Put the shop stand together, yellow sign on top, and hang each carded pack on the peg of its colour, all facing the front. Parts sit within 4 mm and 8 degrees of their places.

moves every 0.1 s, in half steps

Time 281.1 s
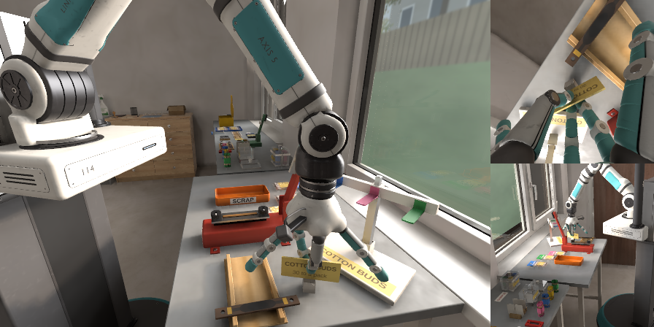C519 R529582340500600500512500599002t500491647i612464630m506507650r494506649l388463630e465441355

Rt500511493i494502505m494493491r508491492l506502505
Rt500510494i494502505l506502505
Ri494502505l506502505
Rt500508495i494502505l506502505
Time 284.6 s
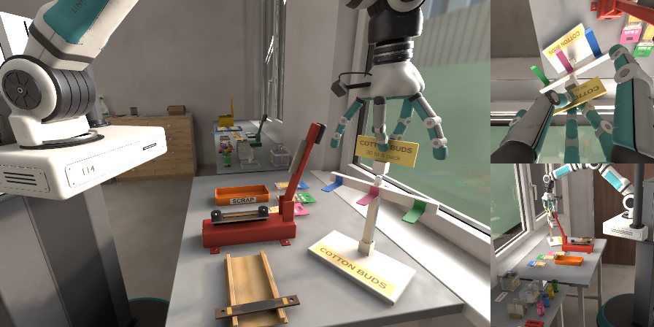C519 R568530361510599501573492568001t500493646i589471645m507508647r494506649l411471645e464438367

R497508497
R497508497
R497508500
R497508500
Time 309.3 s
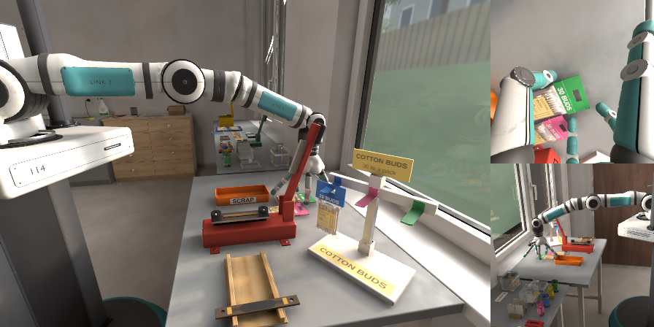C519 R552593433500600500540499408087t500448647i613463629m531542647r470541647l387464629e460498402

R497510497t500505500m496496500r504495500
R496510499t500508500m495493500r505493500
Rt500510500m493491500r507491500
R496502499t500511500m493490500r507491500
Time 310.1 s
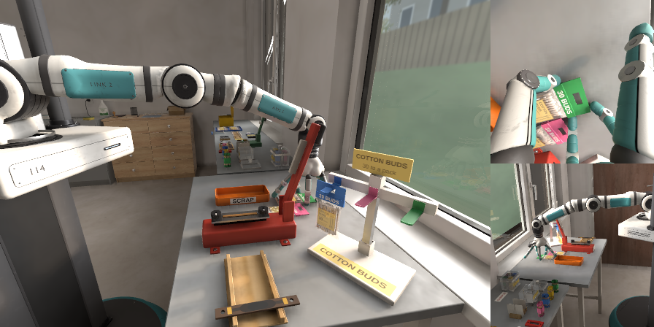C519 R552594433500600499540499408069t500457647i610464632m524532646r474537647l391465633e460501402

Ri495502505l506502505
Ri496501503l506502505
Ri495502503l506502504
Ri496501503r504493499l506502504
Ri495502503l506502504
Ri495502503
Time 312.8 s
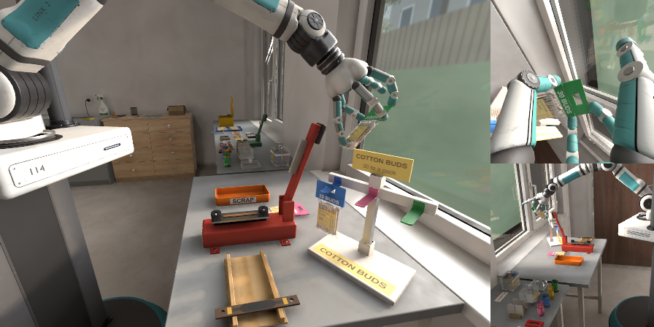C519 R578515390572569492527461412068t500457647i598468640m522532646r474536647l402468640e437438382

R483434413500490465500
R474450405500488467500
R468466402502484472500
R465484402503482476500
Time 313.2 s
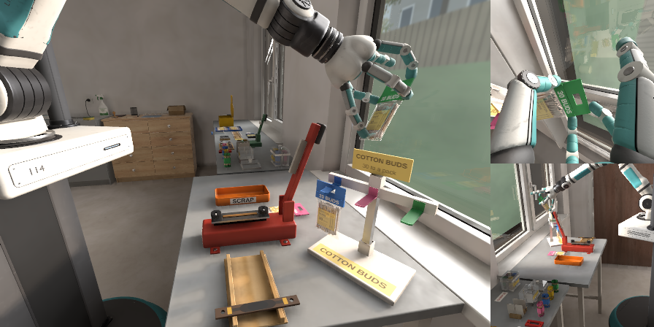C519 R574504371587550500526456414068t500457647i598468640m522532646r474536647l402468640e427429372

R463500405506482479500
R457518408508480483500
R453534410509476487500
R455552414512474490500
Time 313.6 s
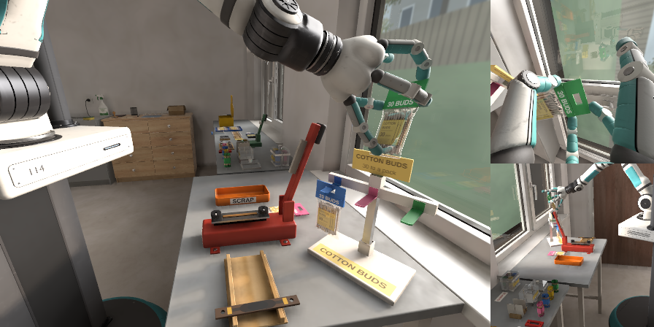C519 R565507351591538516533457416068t500457647i598468640m522532646r474536647l402468640e425428361

R458566419517472491500
R469578427518472489500
R482588437518472489500
R491596448518474489500
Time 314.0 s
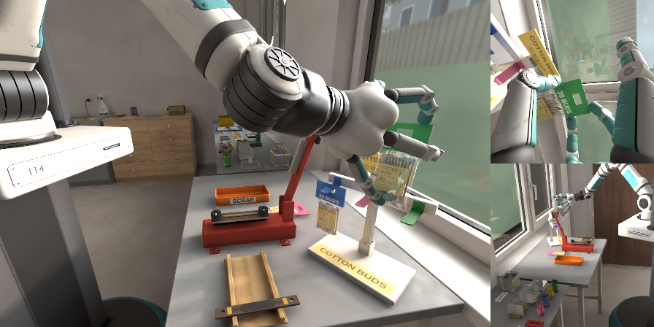C519 R559524336588528539547464419068t500457647i598468640m522532646r474536647l402468640e434440345

R496600455518476487500
R497604465516480485500
R496606472515482487500m500499500r503493498
R497598483512484487500
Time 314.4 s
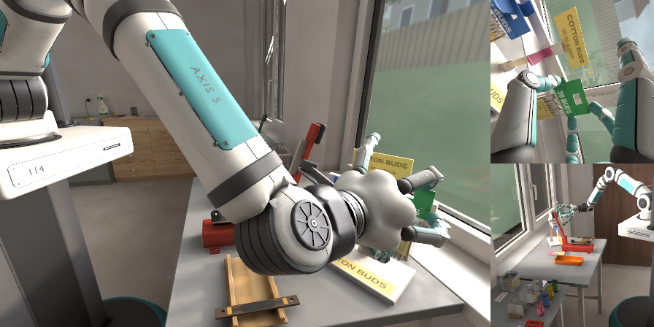C519 R558546329582515556557469424068t500457647i598468640m522532646r473536647l402468640e445465331

R498588493511488488500
R506560505507492493500
R513528512503496494500
R512504514
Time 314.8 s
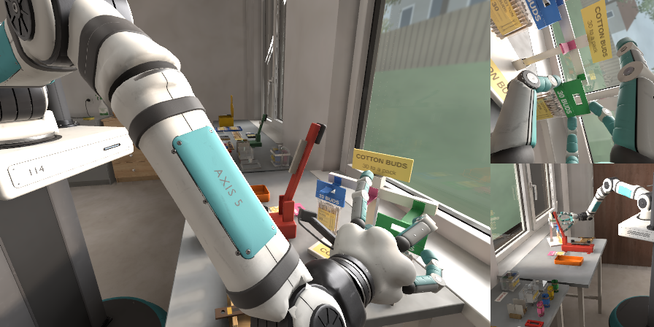C519 R560560329578506562560469426068t500457647i598468640m522531646r473536647l402468640e450483327

hold
hold
hold
Rm499501500r504493498
R500498500
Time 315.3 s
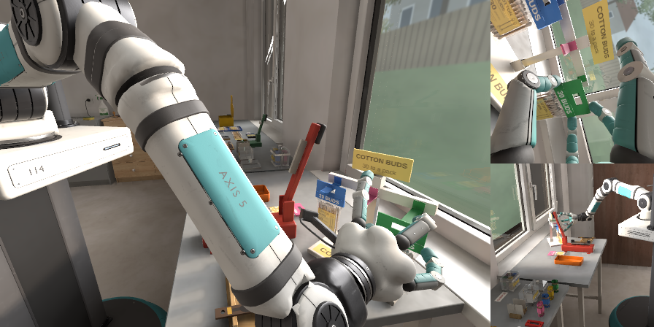C519 R560560330578506562560469426068t500457647i598468640m522531646r474536647l402468640e450483328

R501496501
R500496503
hold
hold
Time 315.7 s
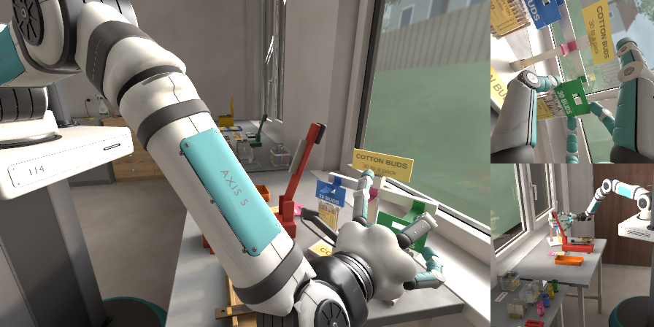C519 R561560330578506562560469426068t500457647i598468640m522532646r474536647l402468640e450483328

R500498500500502500500
R501496501
R500496503497502500500
R501496501497502500500
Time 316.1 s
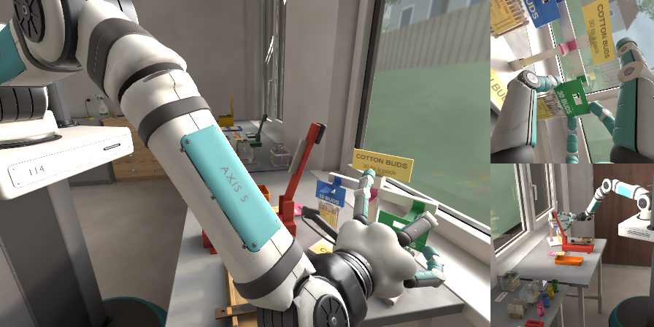C519 R561560331579507560559468426068t500457647i598468640m522532646r474536647l402468640e450482329

R504496504
R507498507
R509498511
R510498510
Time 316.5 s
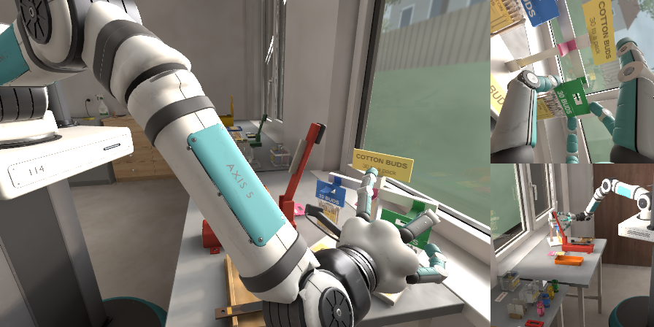C519 R563559332579507560559468426068t500457647i598468640m522532646r474536647l402468640e451483330

R509498508
R509500508
R510500510
R513500512
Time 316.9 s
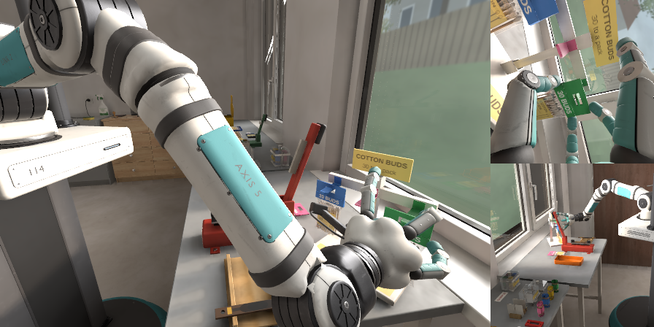C519 R566560334579507560559468426068t500457647i598468640m522532646r474536647l402468640e452484331

R515498514
R515498514
R515498514
R512498511
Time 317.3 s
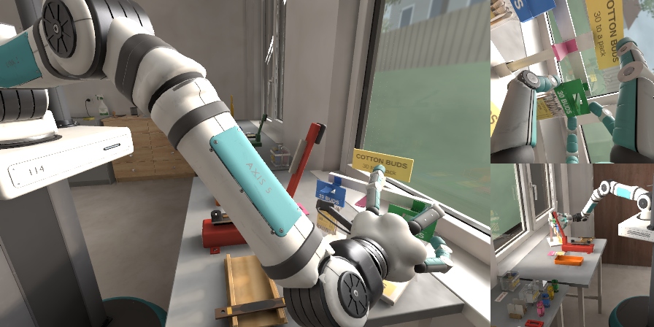C519 R570560337579507560559468426068t500457647i598468640m522532646r474536647l402468640e453486333

R506498505
R501498501500502500500
R497498500
hold
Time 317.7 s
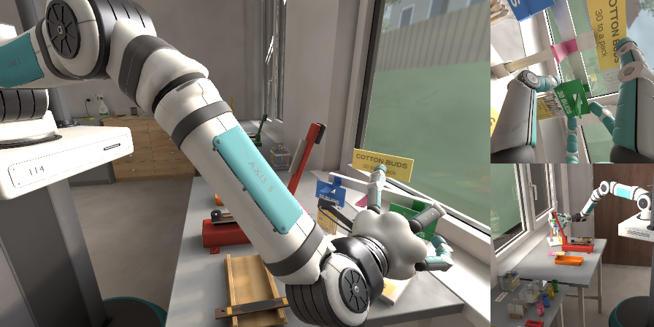C519 R570560338580507560559469425068t500457647i598468640m522532646r474536647l402468640e454486334

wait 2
R497500500
hold
Rt500504499r503495499
R499500499t500501500r501498500
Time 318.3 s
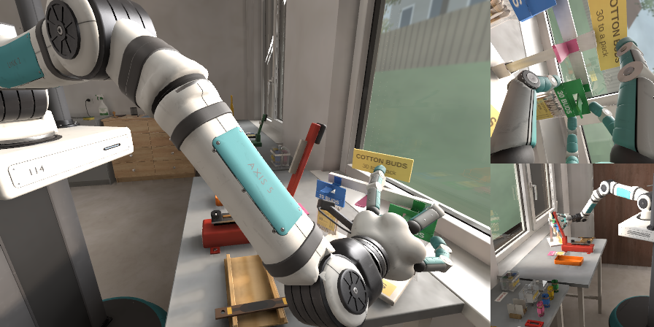C519 R570560338580507560558468425068t500457647i598468640m522532646r474536647l402468640e454486334

Rt500499500m500501500r499500500
Rm501501500
Rt500499500r500501500
Rt500499500m501501500r500501500
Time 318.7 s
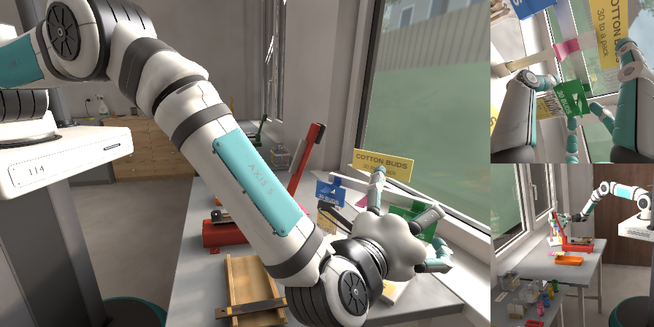C519 R570561338580507560558468425071t500456647i598468640m523533646r472537647l403468641e454486333

Rt500497500m502503500r498503500
Rt500494499i505498497m505507500r496504499l495498497
R497498500t500495500i509497494m505507501r497503500l490497493
R488498492i510497493m504505501r499501500l489497492
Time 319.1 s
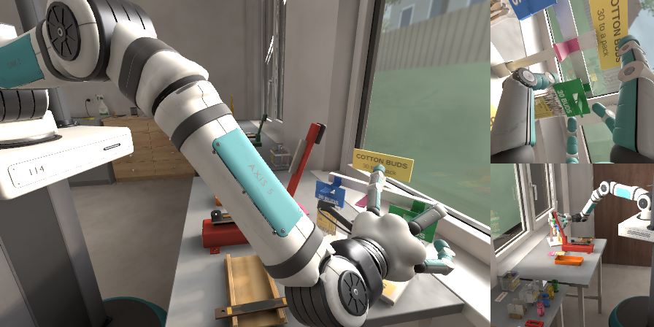C519 R570561338580507560558468425082t500450646i602467638m527538646r470541647l398467638e454486333

R477494481499502501500i509497493m503502500l490497492
R468484464496510510500t500498500i507498494m503502500r500501500
R462472453492520520500m502502500l496498496
R460458455488530530500
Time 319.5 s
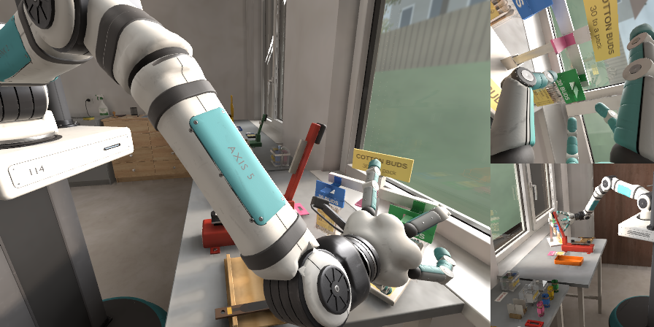C519 R564558330584515553555470422086t500448647i611464630m530541647r470541647l389464630e450476332

R465448464486536533500i501499499
R477434487484538532500l499500499
R488422508484540529500
R497412533487540523500
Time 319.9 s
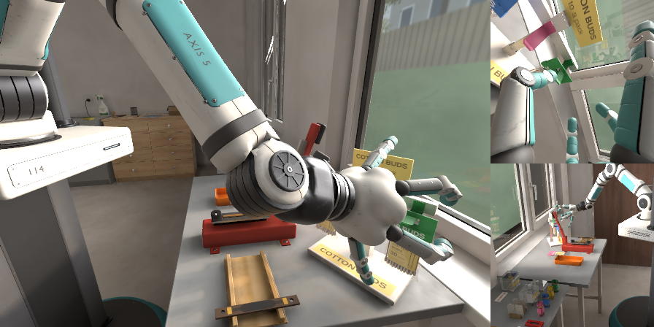C519 R559546326589539525537472412087t500448647i612463629m530542647r470542647l388463629e440449341

R505408551489540520500
R511412568492538520500
R513418577495534520500
R517430581499530521500
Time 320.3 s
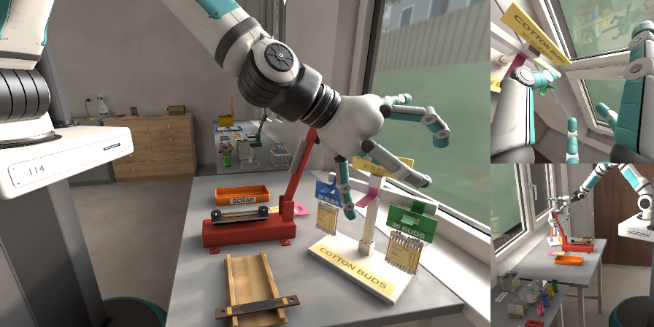C519 R561528338585552498516471406087t500448647i612463629m530542647r470542647l387463629e430432359

R523440587502528524500
R531456584504524525500
R539470578504520525500
R545486572504516528500
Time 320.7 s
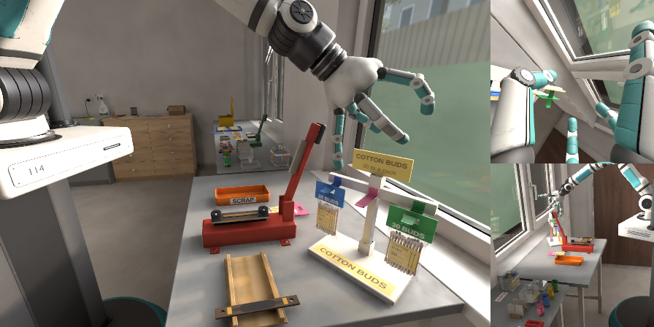C519 R568519356573567485504475403087t500448647i612463629m530542647r470542647l387463629e431432370

R549500570504512528500
R551514572504510531500
R542534569504506531500
R531550567502502530500
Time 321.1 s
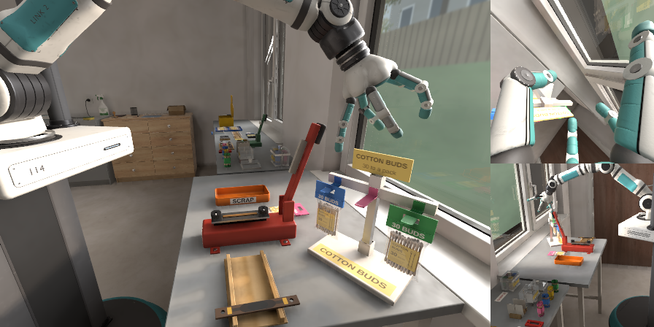C519 R578523372554582483502478402087t500448647i612463629m530542647r470542647l387463629e445446377

R512562566502498530500
R495570564502494530500
R479576560502490527500
R468576558504488525500
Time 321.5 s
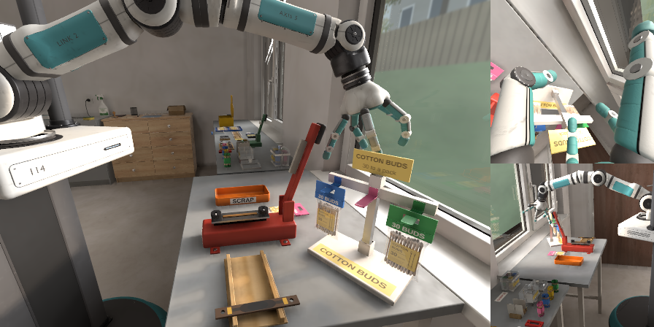C519 R578538387535593485510481402087t500448647i612463629m530542647r470542647l387463629e456464383

R458574557504486523500
R452574554505484521500
R445572550505482521500
R441570546505482518500
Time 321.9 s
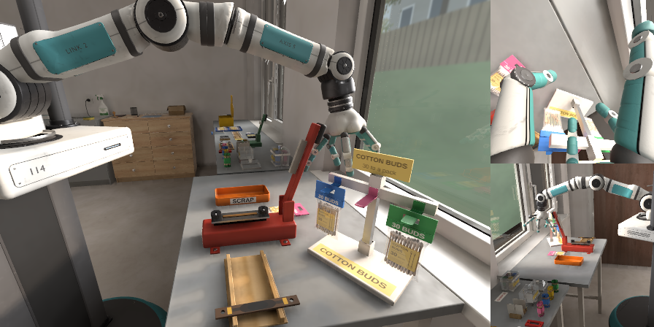C519 R568555399520598491524486404087t500448647i612463629m530542647r470542647l387463629e457469387

R434568545505482518500
R429566543505482518500
R428564536505484515500
R425560534505484515500
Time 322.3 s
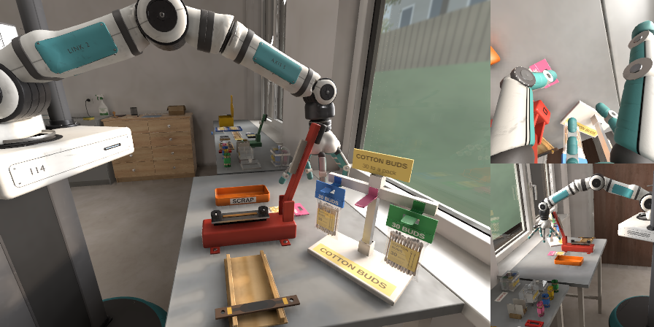C519 R553570409509600496538493408087t500448647i612463629m530542647r470542647l387463629e456467391

R429556527506486514500
R441552519505490510500
R462544511502494507500
R482532505
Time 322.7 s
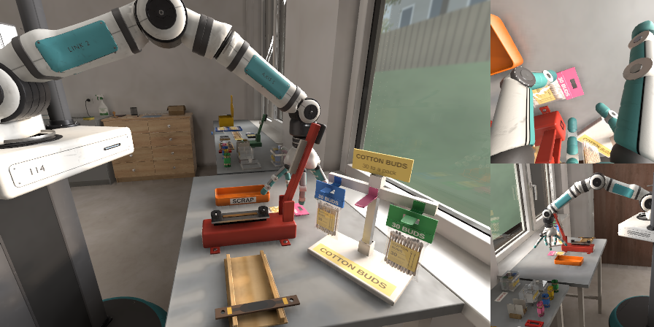C519 R541582413501600499546499411087t500448647i612463629m530542647r470542647l387463629e455467393

R494518500501500501500
hold
R497498497
hold
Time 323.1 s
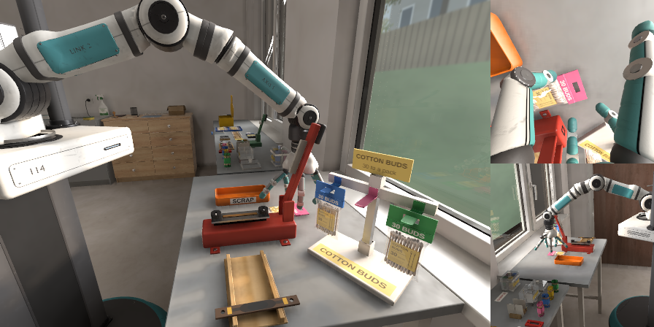C519 R540585413500600500546500411087t500448647i612463629m530542647r470542647l387463629e456468393

hold
hold
R499510499
R499522499
R497530500
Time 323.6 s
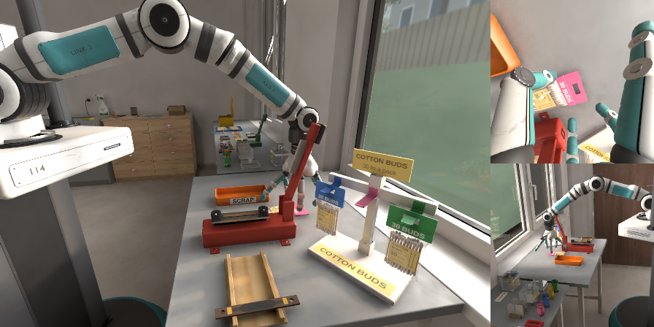C519 R540587413500600500546500411087t500448647i612463629m530542647r470542647l387463629e456470393

R497530500
R499524499
R499516499t500502500m499499500r501498500
R499512499t500505500m497496500r503495500
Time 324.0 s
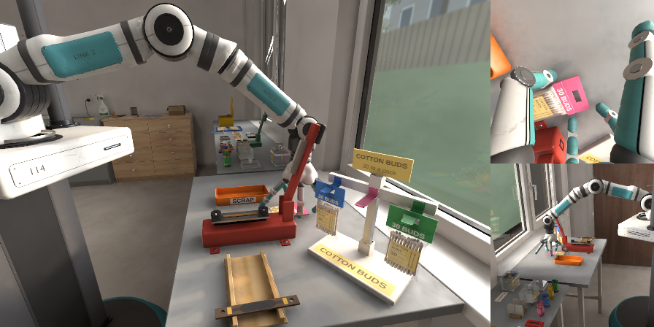C519 R540593414500600500546500411087t500448647i612463629m530542647r470542647l387463629e458474393

R497510497t500509500m495493500r505493500
R499504499t500510500m494491500r507491500
R497502500t500511500m493490500r508490500
Rt500502499m499499499r502498499
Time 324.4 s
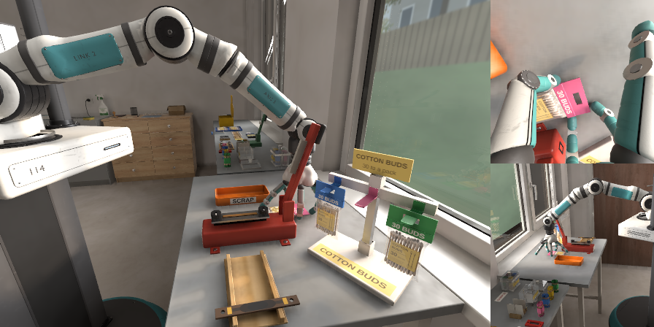C519 R540594413500600499546499411070t500457647i612463629m524533647r473537648l387463629e458475393

Rt500503498i495502504m500500499r503496498l502501502
R497504500503500500500i494502505r502496498l503501503
Rt500506499i494502505m498498500r504493499l504501504
Ri494502504l505502504
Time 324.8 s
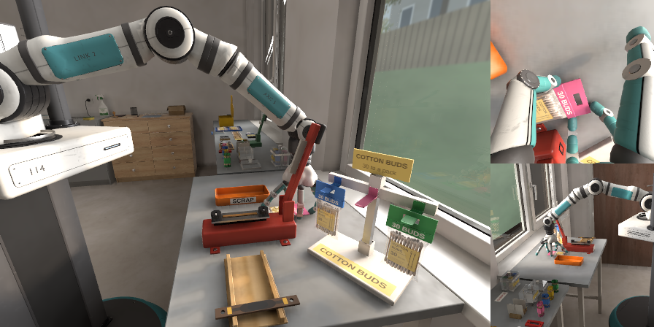C519 R540594413500600500546500411069t500458646i607465634m524532646r473538646l390464631e458475393

Ri494502504l506502505
Ri495502504l506502505
hold
Ri497501502l506502504
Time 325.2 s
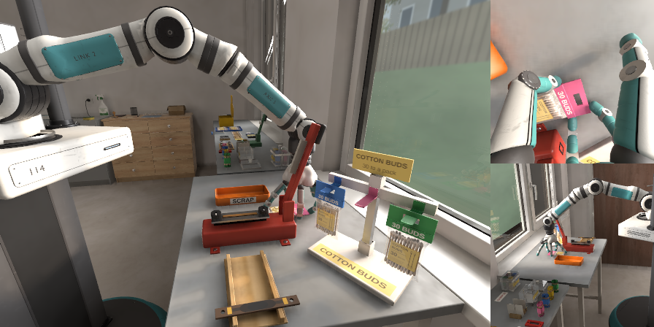C519 R540594414500600500546500411068t500459646i601467638m523531646r473538647l395466636e458475393

Ri496501503l506502504
hold
hold
R499486499
